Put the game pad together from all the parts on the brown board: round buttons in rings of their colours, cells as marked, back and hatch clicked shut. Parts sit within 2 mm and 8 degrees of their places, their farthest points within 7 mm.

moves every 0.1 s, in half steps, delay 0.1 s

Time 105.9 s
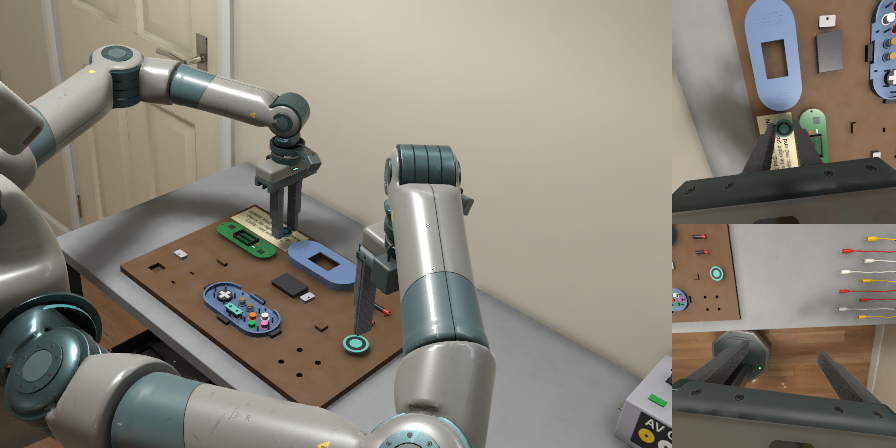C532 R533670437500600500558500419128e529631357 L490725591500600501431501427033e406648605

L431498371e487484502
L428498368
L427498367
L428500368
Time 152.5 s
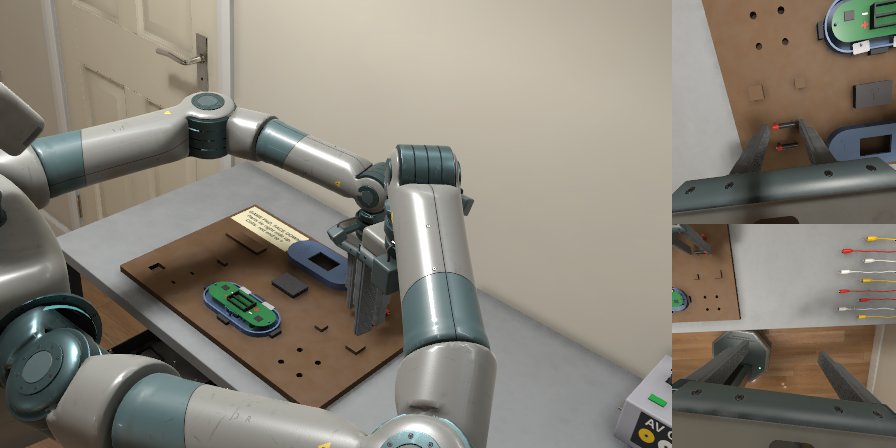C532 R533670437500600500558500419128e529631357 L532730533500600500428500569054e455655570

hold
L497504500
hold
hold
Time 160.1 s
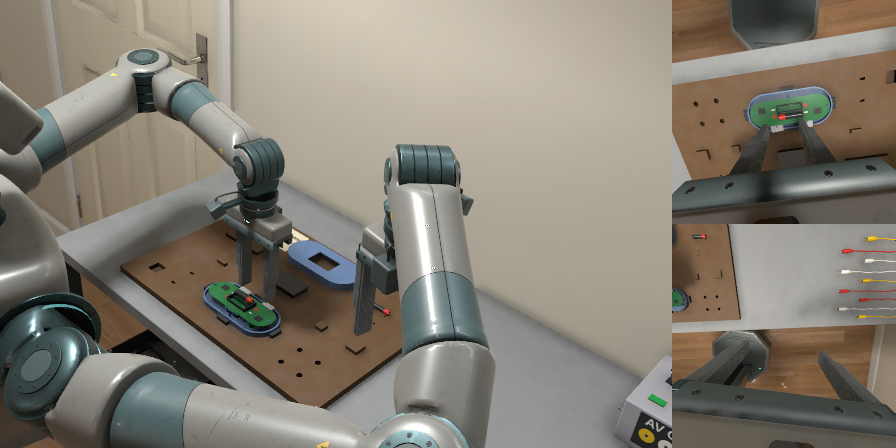C532 R533670437500600500558500419128e529631357 L485722538500600500428500569054e426647595

L651498510
L657498513500502497500e595506426
L657498513500502497500
L654498513
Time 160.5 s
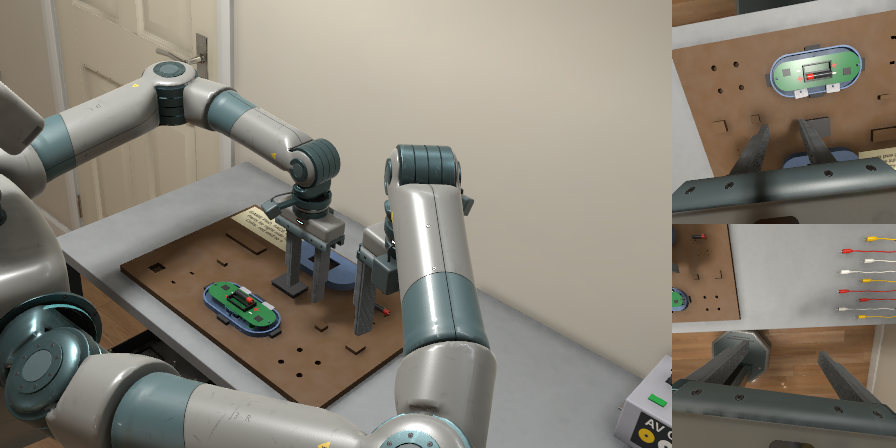C532 R533670437500600500558500419128e529631357 L506722539499600500428499570054e437648588

L647500512503502497500
L628506509503502497500
L603510509
L569516506
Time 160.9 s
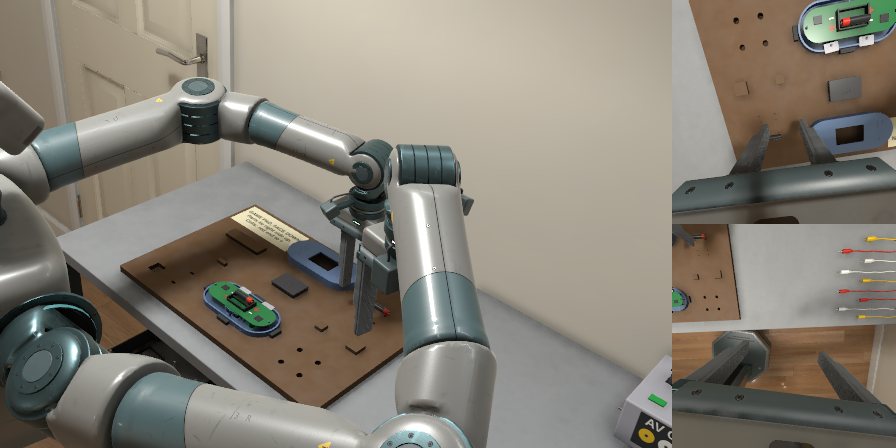C532 R533670437500600500558500419128e529631357 L533723541498600500429499571054e455651570

L540518505
L517518504
L506514502
L502508501
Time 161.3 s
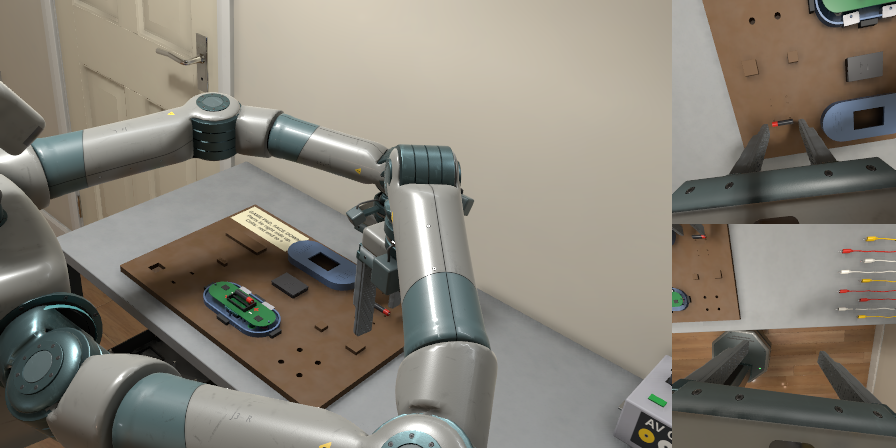C532 R533670437500600500558500419128e529631357 L540725541499600500429499571054e458653565

hold
hold
L497500500
hold
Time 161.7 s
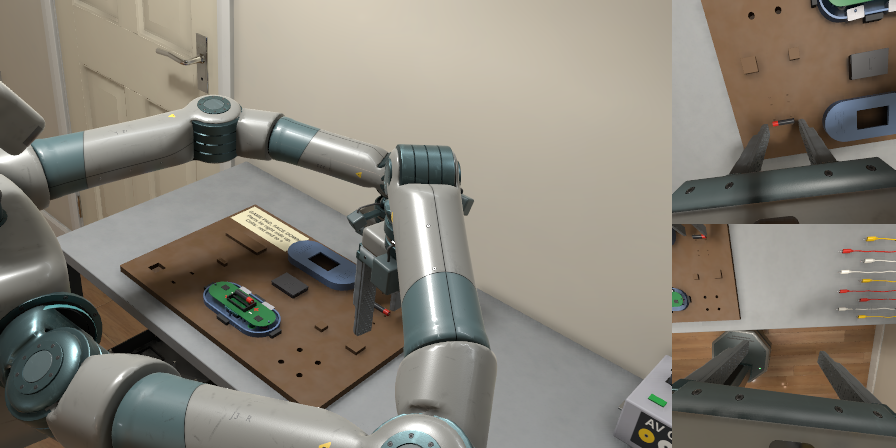C532 R533670437500600500558500419128e529631357 L540727542500600500429500571054e458654565

hold
hold
L497504500498498499500
L498512499498496499500
L498520499
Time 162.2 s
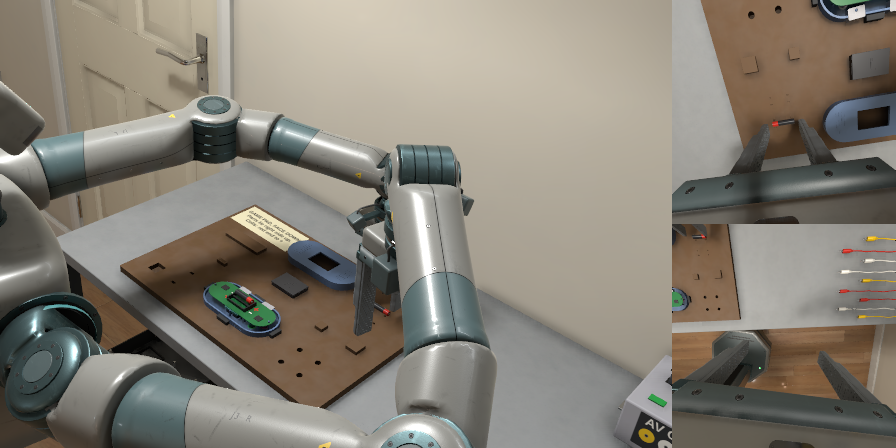C532 R533670437500600500558500419128e529631357 L540727542500600500429500570054e458654565

L497522500
L497518500500498500500
hold
L497504500
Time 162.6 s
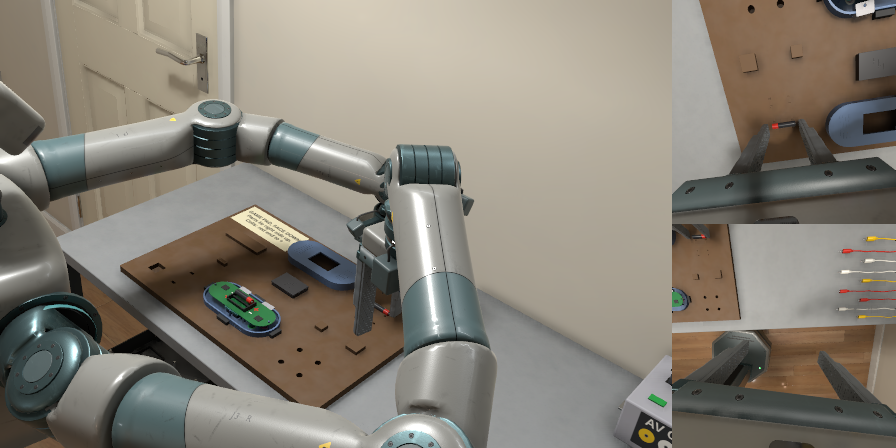C532 R533670437500600500558500419128e529631357 L540731542500600500428500569054e458656565

hold
hold
hold
L497498500500500500497
hold
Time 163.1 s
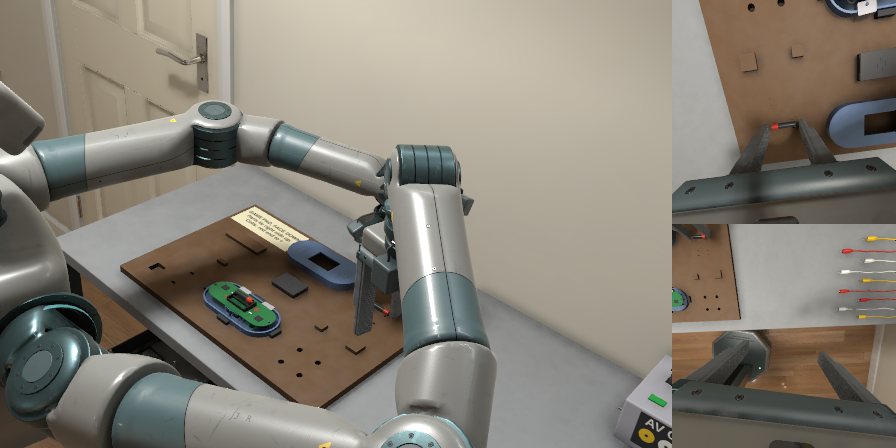C532 R533670437500600500558500419128e529631357 L540731541500600500428500569054e458656565

L497498500500500500497
hold
L497498500500500500497
hold
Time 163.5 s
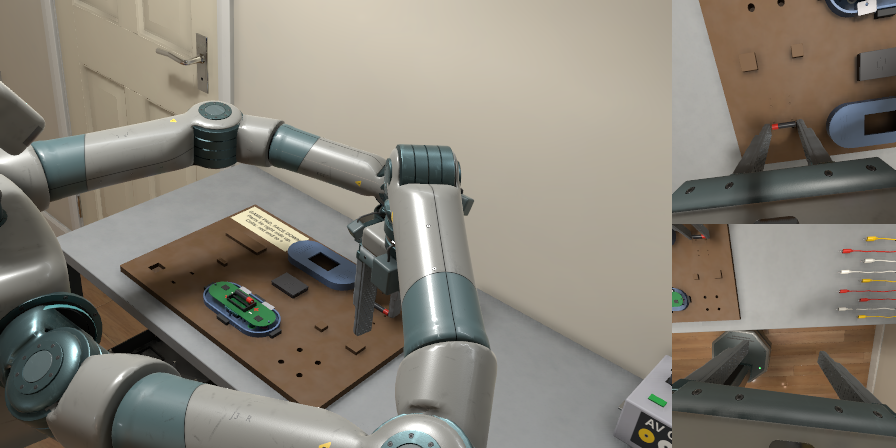C532 R533670437500600500558500419128e529631357 L540731542500600500428500569045e458656565

L497498500500500500497
hold
L496498499500500500497
hold
hold
L497498500
L497498500500500500497
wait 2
L497490500
L497482500
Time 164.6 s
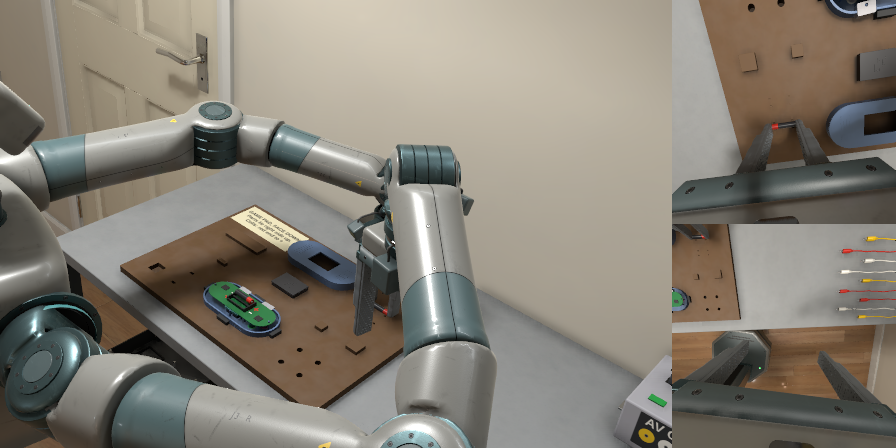C532 R533670437500600500558500419128e529631357 L540731541500600500428500569043e458656565

L494460500501498498500
L490444499501492498500
L480442499498478499500
L466452497498460499500
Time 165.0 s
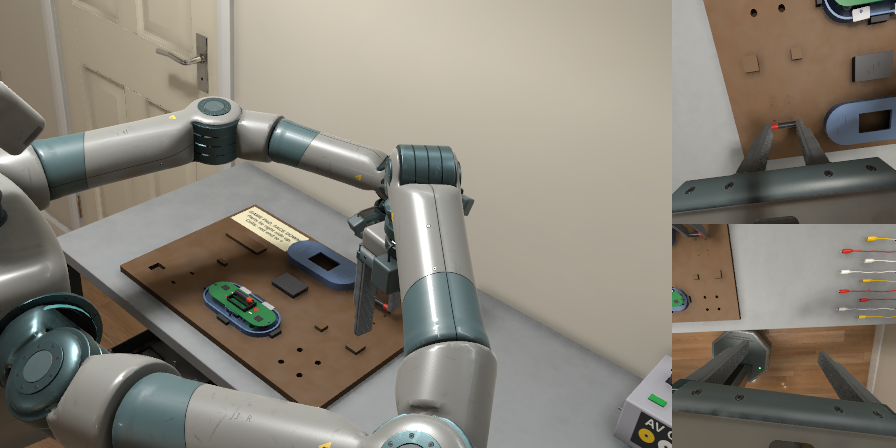C532 R533670437500600500558500419128e529631357 L540726541500600501426500567043e457652566

L449470496500436500500
L436482492500416500500
L423490492499402502500
L416494491499392502500
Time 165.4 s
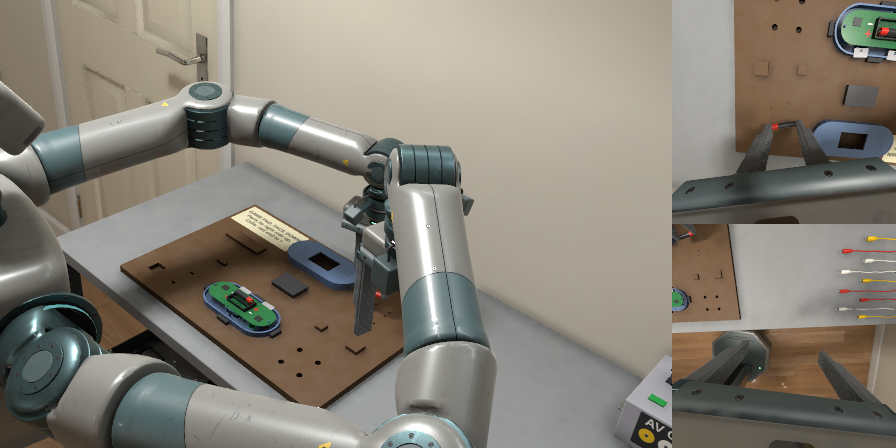C532 R533670437500600500558500419128e529631357 L532721541501600501407500538043e451649573

L411496490499388502500
L413498489499386502500e454478545
L413498489499386502500
L411498490499386502500
